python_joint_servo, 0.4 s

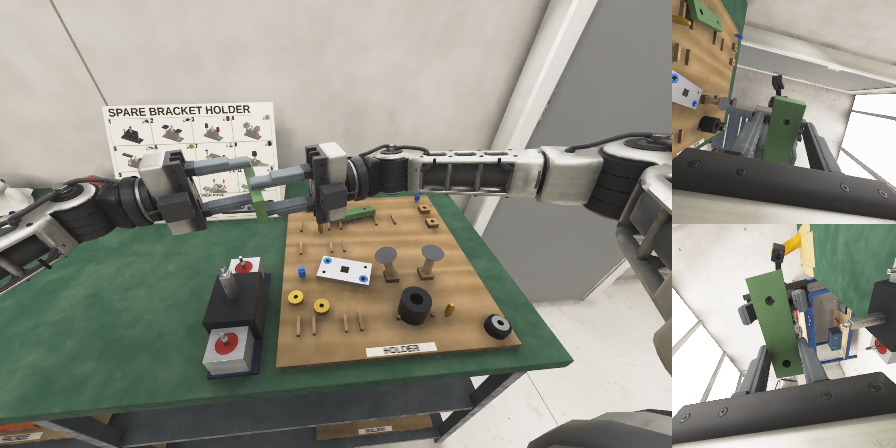R joints 83 53 -96 102 5 42 -15, 442 -35 1049, -1 100 0, 0 0 -100, 36. L joints 67 38 -72 90 -22 40 5, 493 -18 1050, 3 -100 0, 0 0 100, 52. Torso joints 374. Base. Head -20 40. Camera 120 -29 1257, 72 -26 -65, -34 -94 0
right.servo_j([1.452, 0.917, -1.670, 1.774, 0.088, 0.725, -0.262])
right.gripper.move(0.036)
left.servo_j([1.178, 0.666, -1.255, 1.563, -0.379, 0.701, 0.093])
left.gripper.move(0.052)
torso.move(0.374)
base.move(0.000, 0.000, 0.000)
head.move(-0.350, 0.701)

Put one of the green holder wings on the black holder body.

right.servo_j([1.452, 0.918, -1.669, 1.774, 0.088, 0.725, -0.263])
right.gripper.move(0.000)
left.servo_j([1.179, 0.660, -1.257, 1.561, -0.382, 0.694, 0.095])
